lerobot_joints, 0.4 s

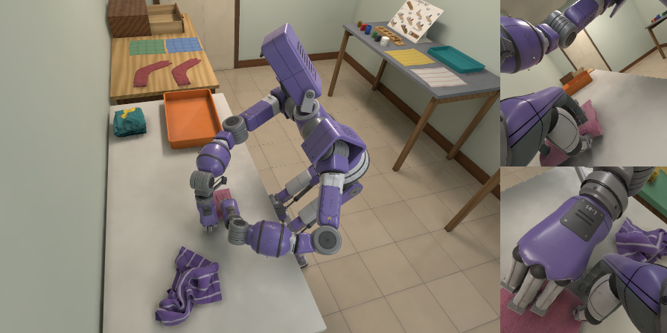R joints 110 -17 -83 41 81 -78 -33, 527 165 29, 0 -42 -91, 0 91 -42, 26, tips 15 26 124, 21 67 125, 4 67 125, -13 68 121. L joints 62 57 -39 99 120 -66 -76, 441 153 28, -1 -42 -91, 0 91 -42, 17, tips 15 -35 122, 21 -66 124, 4 -67 125, -12 -65 121. Torso joints 344. Base. Camera 619 855 1034, -23 -66 -71, -96 28 5
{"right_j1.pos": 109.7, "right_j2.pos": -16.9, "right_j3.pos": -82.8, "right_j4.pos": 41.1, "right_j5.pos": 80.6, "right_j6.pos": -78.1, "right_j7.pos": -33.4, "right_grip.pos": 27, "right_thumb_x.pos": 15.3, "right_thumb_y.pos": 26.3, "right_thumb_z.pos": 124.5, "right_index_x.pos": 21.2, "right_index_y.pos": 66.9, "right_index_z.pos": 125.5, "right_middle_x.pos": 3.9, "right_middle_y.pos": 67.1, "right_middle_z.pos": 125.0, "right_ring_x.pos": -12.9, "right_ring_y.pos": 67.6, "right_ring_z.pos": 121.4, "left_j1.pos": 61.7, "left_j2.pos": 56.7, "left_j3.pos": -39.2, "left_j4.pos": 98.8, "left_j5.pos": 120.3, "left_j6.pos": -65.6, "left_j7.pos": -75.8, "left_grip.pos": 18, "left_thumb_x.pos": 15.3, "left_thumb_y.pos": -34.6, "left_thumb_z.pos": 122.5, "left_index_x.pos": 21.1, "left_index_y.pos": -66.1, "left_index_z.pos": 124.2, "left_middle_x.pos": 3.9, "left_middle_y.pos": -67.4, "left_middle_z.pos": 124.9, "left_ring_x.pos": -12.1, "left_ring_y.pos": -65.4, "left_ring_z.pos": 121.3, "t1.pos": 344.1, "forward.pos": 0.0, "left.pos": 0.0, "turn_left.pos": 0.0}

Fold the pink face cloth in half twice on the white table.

{"right_j1.pos": 109.3, "right_j2.pos": -17.0, "right_j3.pos": -81.6, "right_j4.pos": 41.5, "right_j5.pos": 80.8, "right_j6.pos": -76.2, "right_j7.pos": -33.5, "right_grip.pos": 26, "right_thumb_x.pos": 15.1, "right_thumb_y.pos": 26.3, "right_thumb_z.pos": 124.4, "right_index_x.pos": 21.2, "right_index_y.pos": 66.8, "right_index_z.pos": 125.5, "right_middle_x.pos": 3.8, "right_middle_y.pos": 67.0, "right_middle_z.pos": 125.1, "right_ring_x.pos": -12.9, "right_ring_y.pos": 67.7, "right_ring_z.pos": 121.4, "left_j1.pos": 62.8, "left_j2.pos": 58.1, "left_j3.pos": -39.5, "left_j4.pos": 99.3, "left_j5.pos": 118.7, "left_j6.pos": -66.6, "left_j7.pos": -74.3, "left_grip.pos": 15, "left_thumb_x.pos": 15.9, "left_thumb_y.pos": -35.4, "left_thumb_z.pos": 123.6, "left_index_x.pos": 21.1, "left_index_y.pos": -65.5, "left_index_z.pos": 124.9, "left_middle_x.pos": 4.0, "left_middle_y.pos": -66.8, "left_middle_z.pos": 124.6, "left_ring_x.pos": -12.1, "left_ring_y.pos": -63.2, "left_ring_z.pos": 121.3, "t1.pos": 344.1, "forward.pos": 0.1, "left.pos": 0.0, "turn_left.pos": 0.0}
